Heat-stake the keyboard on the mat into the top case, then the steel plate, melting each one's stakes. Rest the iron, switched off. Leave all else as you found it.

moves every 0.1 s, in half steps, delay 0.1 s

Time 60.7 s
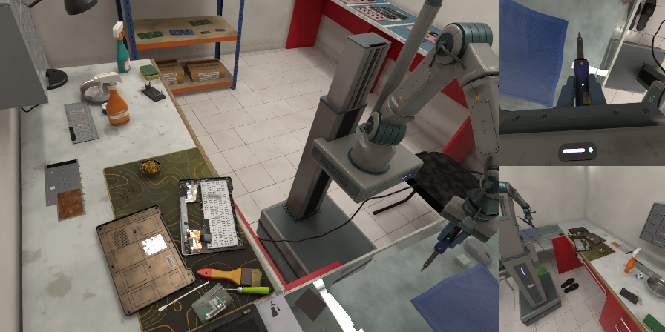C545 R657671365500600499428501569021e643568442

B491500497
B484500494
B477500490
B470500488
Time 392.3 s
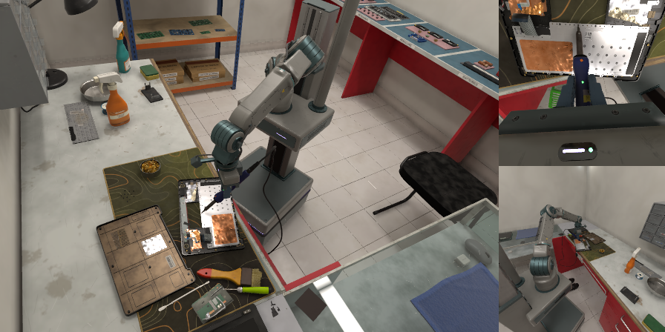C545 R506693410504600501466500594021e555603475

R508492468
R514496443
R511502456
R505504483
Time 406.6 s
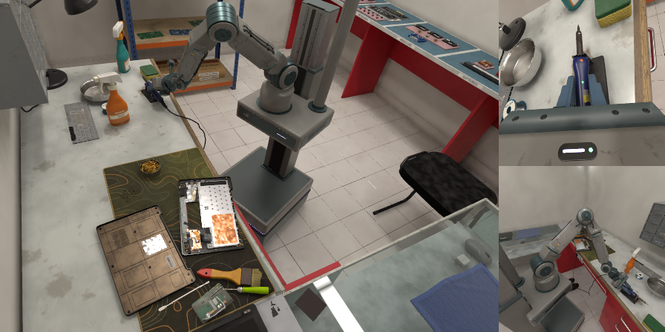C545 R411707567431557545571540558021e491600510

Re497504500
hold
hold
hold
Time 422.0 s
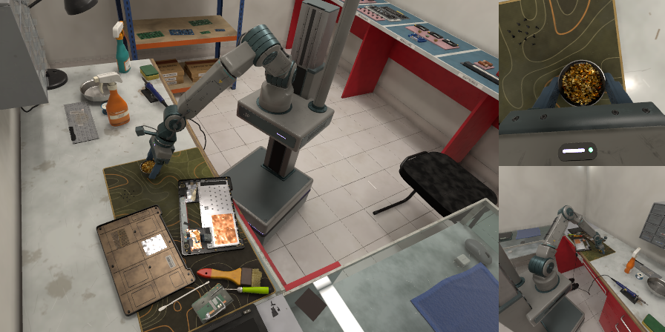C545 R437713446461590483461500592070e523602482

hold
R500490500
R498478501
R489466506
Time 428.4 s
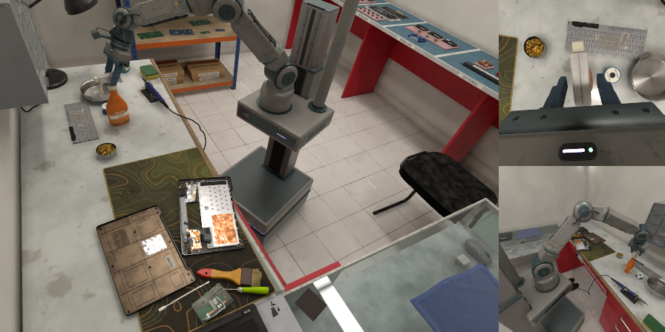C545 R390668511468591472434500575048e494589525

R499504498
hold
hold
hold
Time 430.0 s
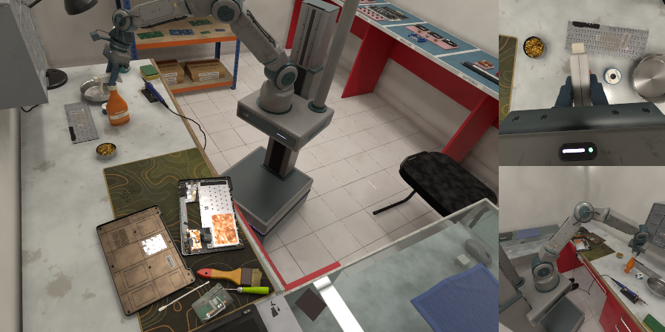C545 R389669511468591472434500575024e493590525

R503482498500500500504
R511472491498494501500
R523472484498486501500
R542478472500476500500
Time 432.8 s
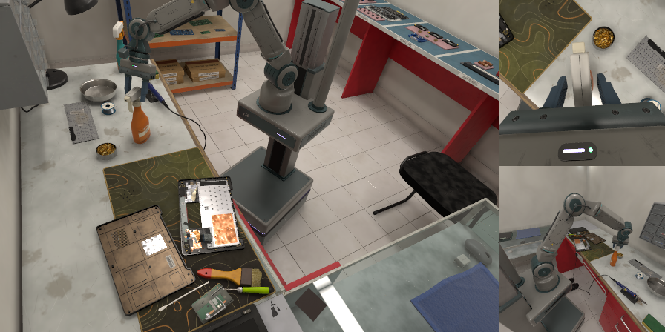C545 R419669489490590458403500524048e505580527

R501490504
R503480510
R502468516
R506458521501500502503
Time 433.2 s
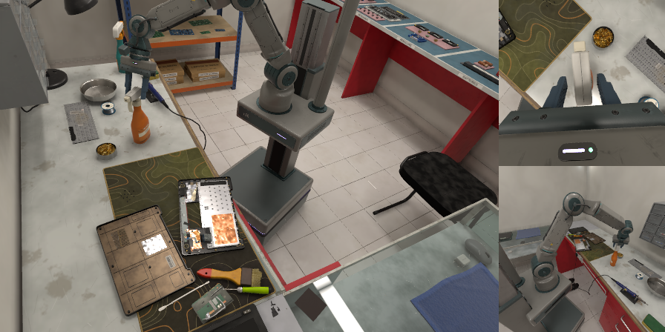C545 R419665491490590459403500524048e507579528

R506454523
R510454528500500500508
R513454538
R517452548500500500514
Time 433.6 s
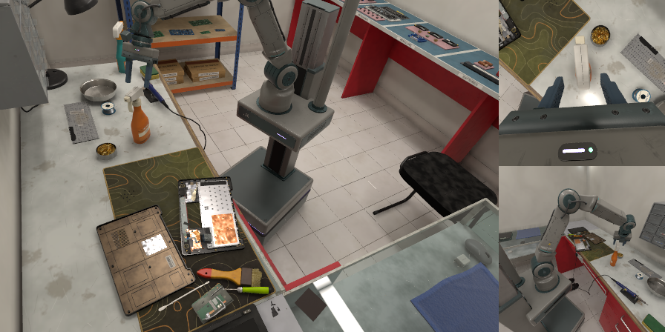C545 R421655497489590459403500525059e512575532

R522454557
R525458560502500499513
R523460558
R517466548500500500504
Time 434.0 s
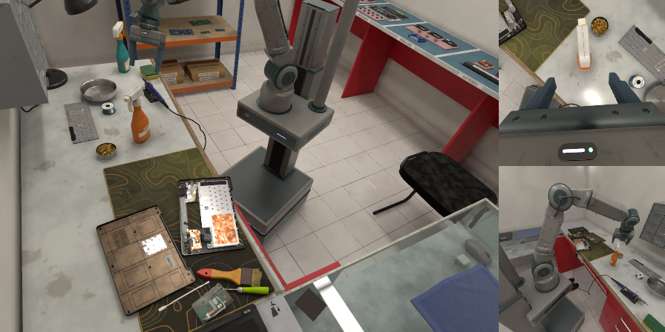C545 R426645510489591459403500525086e519571539

R512478531
R507490515
R504496505
hold
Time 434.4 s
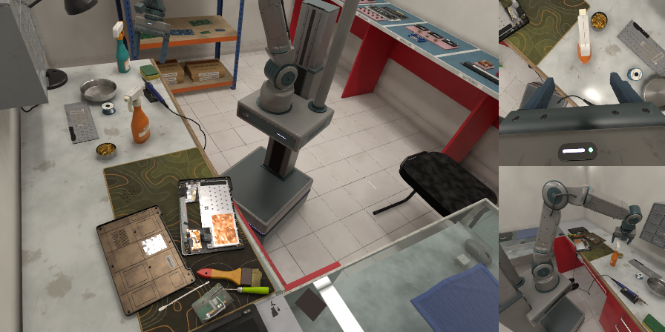C545 R428642514489591459403500525090e521569541

hold
hold
hold
hold
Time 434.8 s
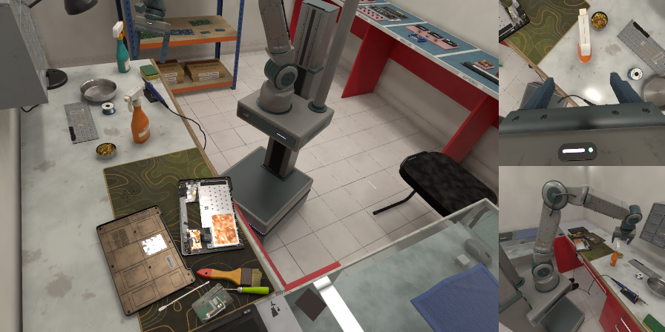C545 R428642514489591459403500525090e521569541

hold
hold
R498500501
hold
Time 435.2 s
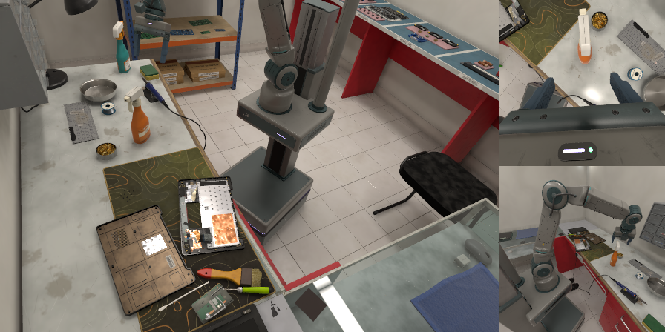C545 R428642514489591459403500525090e521569541

hold
hold
hold
hold
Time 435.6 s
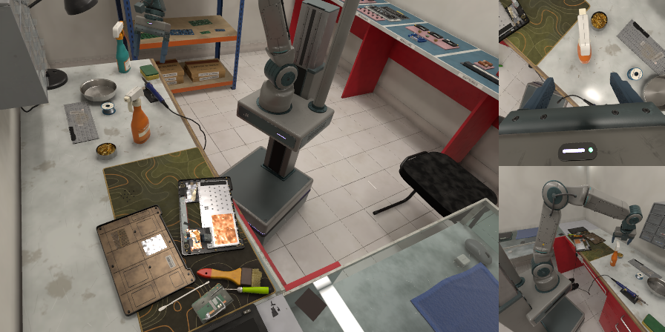C545 R428642514489591459403500525090e521569541

hold
hold
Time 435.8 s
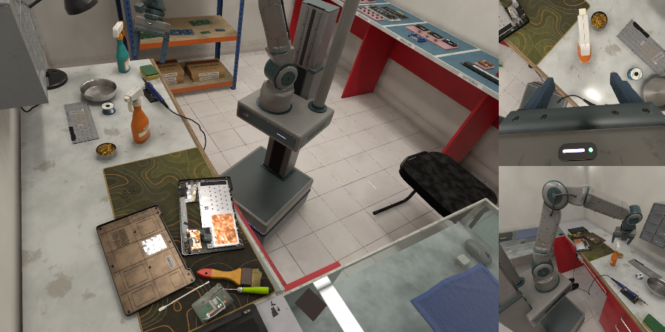C545 R428642514489591459403500525090e521569541

hold
hold
hold
hold
hold
R502500499
done
